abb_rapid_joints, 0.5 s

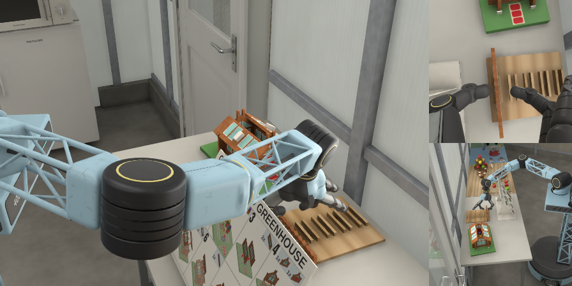R joints 42 87 76 93 109 -61 -147, 767 126 90, -3 37 -93, 98 20 5, 37, tips 0 -31 158, 30 125 157, 0 29 160, -30 125 157. Torso joints 620. Camera 550 -838 879, 2 86 -52, 100 -4 -2
MoveAbsJ [41.5,87.1,76.5,93.3,109.2,-61.3,-147.0], vmax, fine, tool0;
g_MoveTo 36.9;
Set_thumb [0.0,-31.4,157.7];
Set_index [30.3,125.0,156.8];
Set_middle [0.0,28.8,159.9];
Set_ring [-30.3,124.6,156.8];
Set_torso [619.5];

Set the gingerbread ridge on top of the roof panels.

MoveAbsJ [41.3,89.2,76.4,90.7,110.0,-63.9,-156.2], vmax, fine, tool0;
g_MoveTo 37.5;
Set_thumb [0.0,-31.3,157.8];
Set_index [30.3,125.4,156.3];
Set_middle [0.0,29.2,159.8];
Set_ring [-30.3,125.6,157.1];
